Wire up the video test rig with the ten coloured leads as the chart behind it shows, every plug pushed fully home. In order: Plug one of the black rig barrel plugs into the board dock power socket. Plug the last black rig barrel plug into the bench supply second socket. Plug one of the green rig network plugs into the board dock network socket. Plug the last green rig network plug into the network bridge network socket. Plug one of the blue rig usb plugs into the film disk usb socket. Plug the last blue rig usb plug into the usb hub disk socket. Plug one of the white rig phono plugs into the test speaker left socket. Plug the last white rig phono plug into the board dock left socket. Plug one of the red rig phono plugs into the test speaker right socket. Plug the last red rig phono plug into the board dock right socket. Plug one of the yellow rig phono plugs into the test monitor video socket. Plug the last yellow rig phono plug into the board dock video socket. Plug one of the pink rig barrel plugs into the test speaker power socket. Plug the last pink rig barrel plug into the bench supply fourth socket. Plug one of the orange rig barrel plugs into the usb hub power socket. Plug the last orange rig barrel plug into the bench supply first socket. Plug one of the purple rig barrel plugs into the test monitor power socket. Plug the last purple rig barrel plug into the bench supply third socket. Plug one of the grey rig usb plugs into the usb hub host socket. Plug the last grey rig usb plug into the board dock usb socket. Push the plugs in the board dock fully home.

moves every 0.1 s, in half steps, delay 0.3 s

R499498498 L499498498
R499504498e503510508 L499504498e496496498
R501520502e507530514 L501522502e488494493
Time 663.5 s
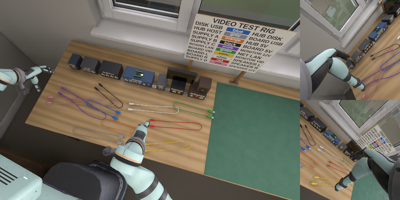C568 R489667278500600500537500593081t513490603i518589604m503590605e520648198 L378671342500600500464500407081t513510603i518411604m503410605e305663312

R501538504498500501500e510548520 L501540504498500501500e487504494
R501550504e510558520 L499550503e489518498
R501548502e511560517 L500546500e492530503
R499534498e507552514 L499532498e496530505
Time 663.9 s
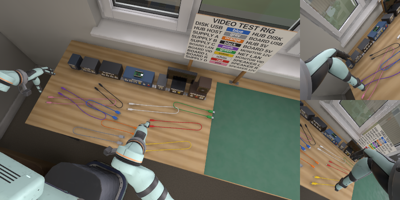C568 R489672279499600499537501593081t513490603i518589604m503590605e521654200 L378676343499600499464499407081t513510603i518411604m503410605e302662311

R497530492e507550514 L497530495e499532506
R497530492e508554516 L496530493e500536507
R497518492e508552523 L497516492502500499500e504534509
R496500493502500499500e507534522 L497500492
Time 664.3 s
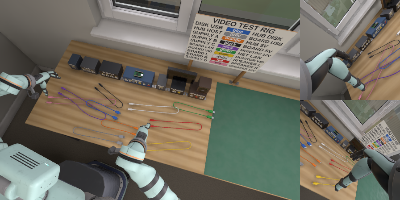C568 R489682279499600499537501593081t513490603i518589604m503590605e523666203 L378687343499600499464499407081t513510603i518411604m503410605e301669311

hold
L498492494
hold
hold
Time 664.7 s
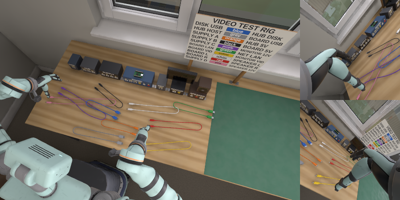C568 R489684279500600500537500593081t513490603i518589604m503590605e524673206 L378689343500600500464500407081t513510603i518411604m503410605e301673312

B501500500
R500500500 B508498504
B521495511
B534492518
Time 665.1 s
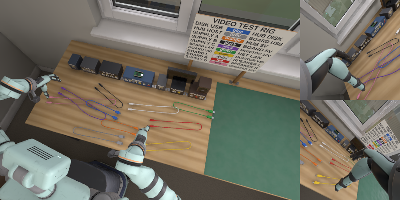C568 R489684279500600500537500593081t513490603i518589604m503590605e524673206 L378688342500600500464500407081t513510603i518411604m503410605e301673312

B544490522
B548489524
B546489523
B538491519
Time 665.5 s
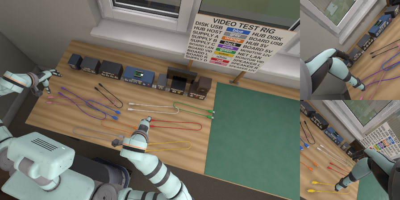C568 R492684295500600500532500595081t513490603i518589604m503590605e532673225 L379689353500600500468500405081t513510603i518411604m503410605e304674320

B526494514
L492492488 B512497507
hold
L496494493
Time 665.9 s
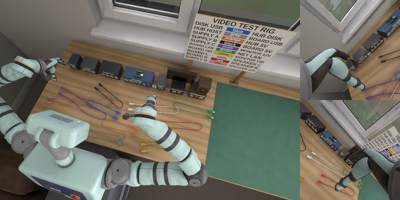C568 R497685316499600500526500596081t513490603i518589604m503590605e540673246 L380689368499600499474499403081t513510603i518411604m503410605e306673328

hold
hold
hold
hold
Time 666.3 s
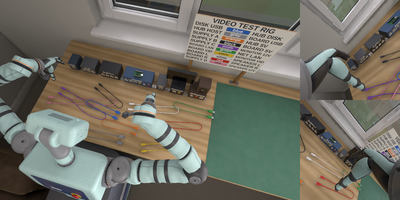C568 R496684316500600500526500597081t513490603i518589604m503590605e540673248 L379688367500600500474500403081t513510603i518411604m503410605e306673328

hold
hold
hold
Li501500500
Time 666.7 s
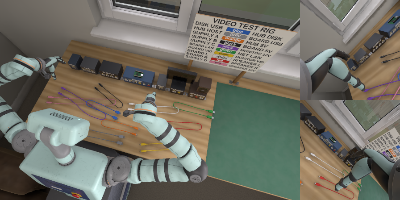C568 R497684316500600500526500597081t513490603i518589604m503590605e540673248 L380688367500600500474499403081t513510603i518411604m503410605e306673329

Li502500500m501500500
Lm502500500
hold
hold
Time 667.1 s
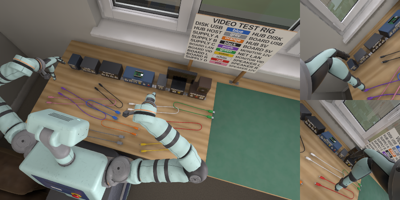C568 R497684316500600500526500597081t513490603i518589604m503590605e540673248 L380689367500600499474499403081t513510603i519411604m504410605e306673329

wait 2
L509514503500504500500t500498501i500505501m500502500
L522532507500508500500t500493501i500510501m500508500
L533548510500512500500t500488501i500514501m500512500
L540562514500516500500t500488501i500512500m500512500
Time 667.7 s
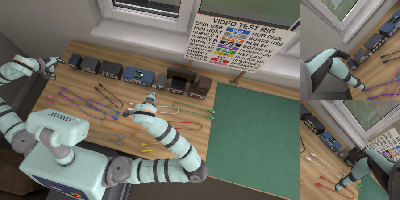C568 R497684316500600500526500597081t513490603i518589604m503590605e540673248 L381690368500600500473500404081t513510603i520412605m505411605e307674329

L550576518502518499500i500511500m500512500
L556584520502520499500t500494499i500511500m500512500
L557588522502522499500t500497498i500511500m500512500
L557588522502524499500t500493499i500512500m500512500
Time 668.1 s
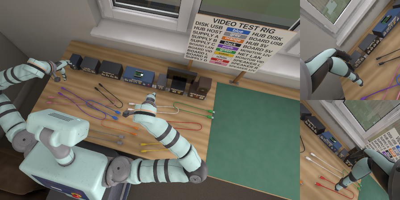C568 R497684316500600500526500597081t513490603i518589604m503590605e540673248 L390704371499600500462499407058t513497606i520428605m505424605e311681335

L559588521501522497500t500490500i500505500m500512500
L556586520501522497500t500489500i500506500m500505500
L550576518502520499500t500489500m500505500
L543566515502516499500t500496500i500501500m500501500
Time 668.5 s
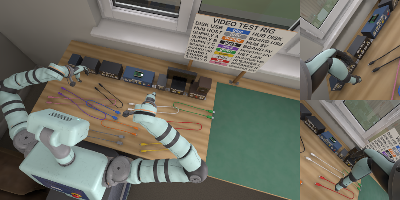C568 R497684316500600500526500597081t513490603i518589604m503590605e540673248 L403724377500600500447499415038t513490605i520441606m505439605e318694343

L534550511502512499500t500492498i500506498m500507498
L523534509502510499500t500499500i500501500m500502500
L511516502t500497500i500502500m500501500
Lt501486497i499506499m500505498
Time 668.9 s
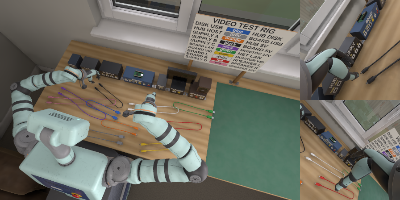C568 R497684316500600500526500597081t513490603i518589604m503590605e540673248 L413739381500600500437500423025t513481604i520444605m505444605e326705347

L499498498t500499500i500499500m500499500
Lt500500501
Li501496501
L499496498
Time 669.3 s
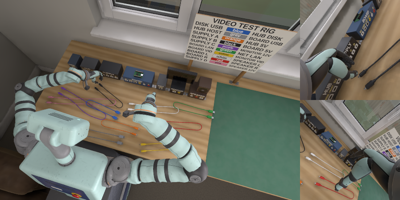C568 R497684316500600500526500597081t513490603i518589604m503590605e540673248 L414742382500600500435500424011t513472603i519449604m505448604e327707347

hold
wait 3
L499494498
hold
L498494497
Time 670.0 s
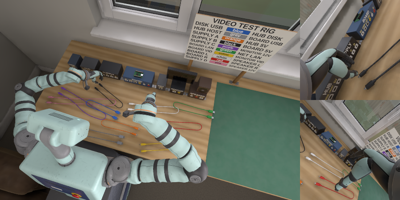C568 R497684316500600500526500597081t513490603i518589604m503590605e540673248 L414742382500600500435500424020t513477605i520444605m505445605e327708347

hold
hold
hold
L498514494
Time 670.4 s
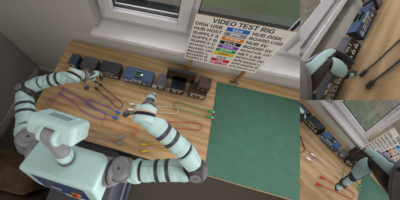C568 R497684316500600500526500597081t513490603i518589604m503590605e540673248 L414741381500600500435500424020t513477605i520444605m505445605e327707347

L498530487
L499536484
L500536486
L499530491
L499524496
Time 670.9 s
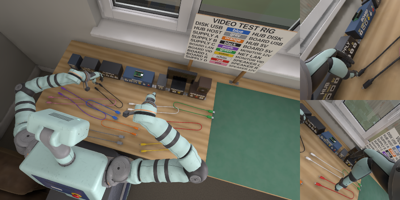C568 R497684316500600500526500597081t513490603i518589604m503590605e540673248 L414746380500600500435500424020t513477605i520444605m505445605e326710347

L499516498
L499508498
L499506498
L499506498
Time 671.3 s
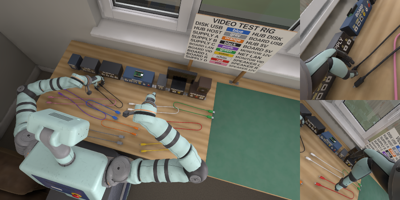C568 R497684316500600500526500597081t513490603i518589604m503590605e540673248 L414753378500600500435500424020t513477605i520444605m505445605e326714346

hold
hold
hold
hold
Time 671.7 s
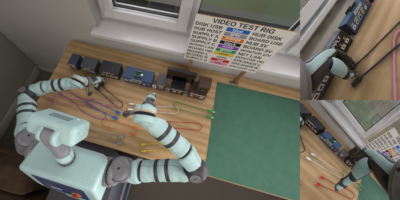C568 R497684316500600500526500597081t513490603i518589604m503590605e540673248 L414755379500600500435500424020t513477605i520444605m505445605e326715346

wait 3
L498498501
L499498503
L499496503
Lt499500499
hold
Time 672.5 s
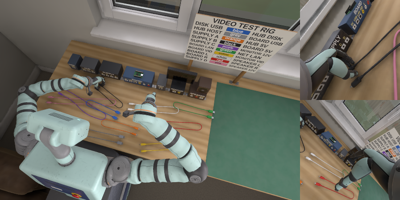C568 R497684316500600500526500597081t513490603i518589604m503590605e540673248 L414755379500600500435500424020t513477605i520444605m505445605e326715346

hold
Lt500497500i500503500m500502500
Lt500496500i500506500m500504500
L499498498
Lt500496500i500506499m500504500
Lt500497500i500506499m500504500
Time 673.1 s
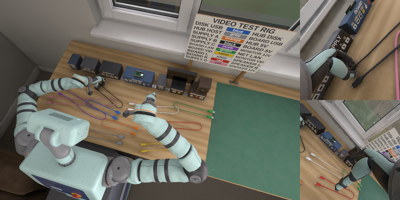C568 R497684316500600500526500597081t513490603i518589604m503590605e540673248 L414755379500600500435500424018t513476604i520446606m505445605e326715346

Lt500497500i500505500m500504500
Lt500501500i499500500m500505500
Lt500496499i499501499m500501499
Lt501489497i499504498m500503498
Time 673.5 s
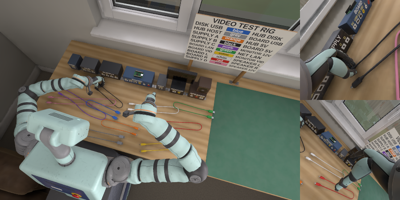C568 R497684316500600500526500597081t513490603i518589604m503590605e540673248 L414755379500600500435500424009t513472604i521452605m505450605e326715346

Lt502481493i499507497m499506496
L499494498t502482493i498508497m499507496
L501474497t502483493i498509496m499509496
L505454497500506500500t501486495i498508497m500507497
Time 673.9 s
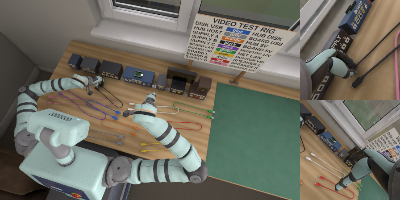C568 R497684316500600500526500597081t513490603i518589604m503590605e540673248 L414755379500600500435500424007t513471604i520453605m505451605e326715346

L522442490500522500500t501490497i499507498m500506498
L544440483500540500500
L562446478501558502500t501489496
L571456477503568501500
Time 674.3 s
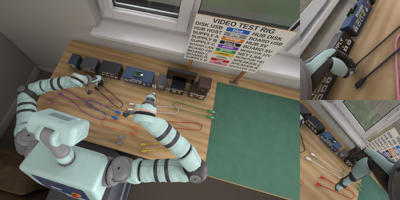C568 R497684316500600500526500597081t513490603i518589604m503590605e540673248 L415750379500600500433500425005t513470604i520453605m505451605e326712346

L575472475502570499500t501487495m500506497
L573488474500570500500t501485495i498507497m500507497
L573502474502570499500t501484494i498508497m500508496
L570514476502568499500t501483494
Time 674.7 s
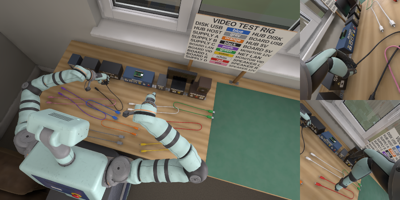C568 R497684316500600500526500597081t513490603i518589604m503590605e540673248 L430738375499600501407500465006t513470604i520453605m505451605e340709351

L561522484502558499500
L549530494503544498500
L529534505502526499500
L513532513502510499500
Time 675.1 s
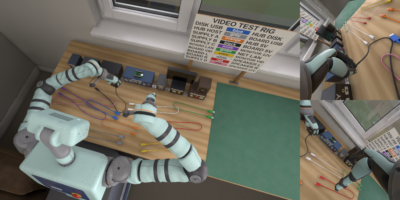C568 R497684316500600500526500597081t513490603i518589604m503590605e540673248 L447740370500600501401500516005t513470604i520453605m506451605e359713352

L504520509
hold
L496496498500500500500
hold
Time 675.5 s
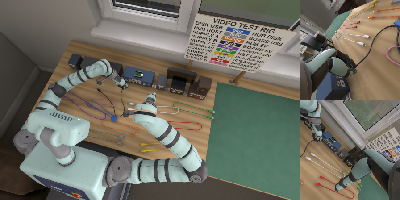C568 R497684316500600500526500597081t513490603i518589604m503590605e540673248 L453748372501600502406500533005t513470604i520453605m506451605e366717351

hold
hold
hold
L500498512497500499500
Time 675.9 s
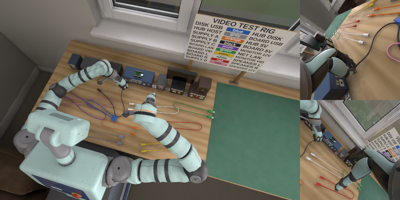C568 R497684316500600500526500597081t513490603i518589604m503590605e540673248 L453748372501600502406500533005t513470604i520453605m506451605e366717351

L504498524494498502500
L505498526494498502500
L504498521494498502500
L502498518
L502496513500500500500
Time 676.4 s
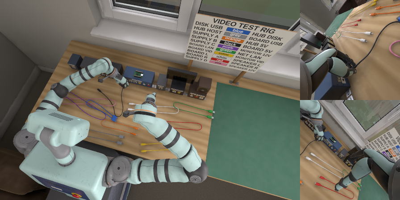C568 R497684316500600500526500597081t513490603i518589604m503590605e540673248 L454749376500600498405501532005t513470604i520453605m506451605e370716351

L499496510
L500496507
hold
Lt500484494i498510496m499509496
